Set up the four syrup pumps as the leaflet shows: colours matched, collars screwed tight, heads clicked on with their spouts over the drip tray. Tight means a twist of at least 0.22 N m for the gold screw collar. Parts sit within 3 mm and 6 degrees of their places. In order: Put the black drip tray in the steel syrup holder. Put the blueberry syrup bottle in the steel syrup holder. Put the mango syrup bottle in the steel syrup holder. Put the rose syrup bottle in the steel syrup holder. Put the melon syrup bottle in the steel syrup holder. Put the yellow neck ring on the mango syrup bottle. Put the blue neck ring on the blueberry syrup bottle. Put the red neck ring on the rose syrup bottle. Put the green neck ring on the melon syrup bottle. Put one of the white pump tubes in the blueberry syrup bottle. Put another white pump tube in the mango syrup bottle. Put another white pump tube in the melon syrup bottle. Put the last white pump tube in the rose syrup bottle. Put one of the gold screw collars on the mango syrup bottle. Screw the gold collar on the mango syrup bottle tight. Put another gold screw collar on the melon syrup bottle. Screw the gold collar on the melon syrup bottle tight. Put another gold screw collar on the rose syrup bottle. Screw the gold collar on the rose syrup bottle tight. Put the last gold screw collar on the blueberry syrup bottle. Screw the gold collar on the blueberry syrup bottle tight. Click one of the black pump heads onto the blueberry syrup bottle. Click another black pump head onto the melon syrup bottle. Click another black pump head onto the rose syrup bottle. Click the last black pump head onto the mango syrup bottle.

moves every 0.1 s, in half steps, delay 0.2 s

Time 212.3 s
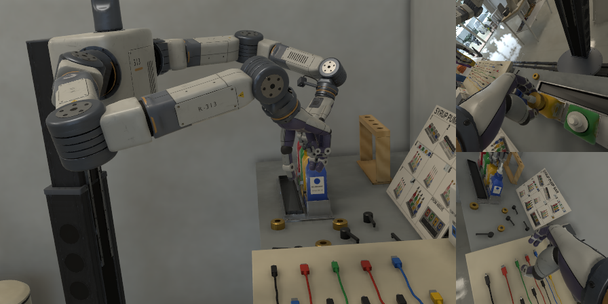C515 R532580500500600500578500563053t515513624i524581626m507581625r490540566l479539559e437544461 L556601628501600499568500573027t510474623i525430625m505434624r490457556l478458551e516531694

L498498501t500501500i500499500m500499500
Lt499503500i500497500m500497500
L500498500t499504500i500495500m500495500
Lt502510500i500491499m500489500r500502503l500500502
Lt505511501i499495500m501488501r500502506l501502505
Lt505506501m501493501r500502506l500501503
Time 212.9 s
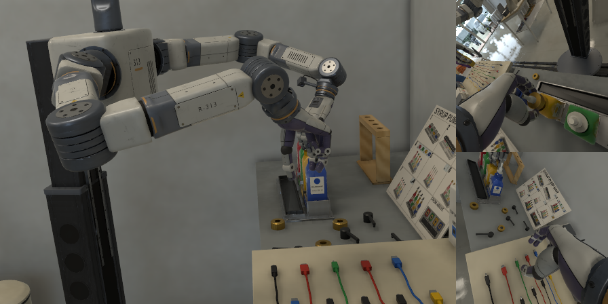C515 R532580500500600500578500563053t515513624i524581626m507581625r490540566l479539559e437544461 L555601628501600500568500573034t509477623i525426625m505431624r490457556l478458551e516531695

Lr500500503l501502505
Lr500500502
Lr500500502
Ll500500502
L500498500r500500502
